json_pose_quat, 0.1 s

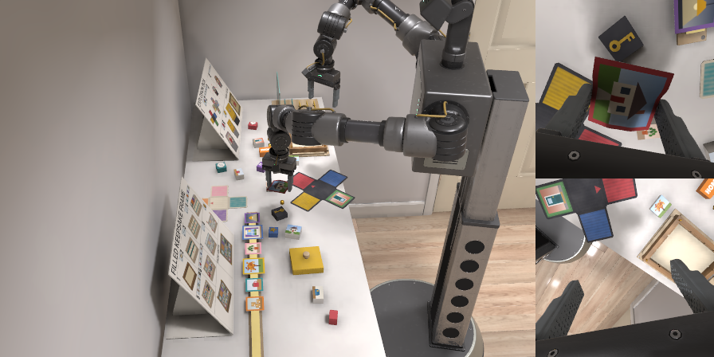R 440 -261 312, 0 0 -100, 88 -48 0, 95. L 560 2 98, 0 0 -100, 98 -18 0, 67. Base. Camera 287 1554 1321, 16 -78 -60, -98 -18 -2
{"right": {"position": [0.440, -0.261, 0.312], "rotation": [0.001, -0.859, -0.511, 0.000], "gripper": 0.095}, "left": {"position": [0.560, 0.002, 0.098], "rotation": [0.001, -0.769, -0.639, 0.000], "gripper": 0.067}, "base": [0.000, 0.000, 0.000]}

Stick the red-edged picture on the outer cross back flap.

{"left": {"rotation": [0.001, -0.768, -0.640, 0.000]}, "base": [-0.001, 0.000, -0.007]}
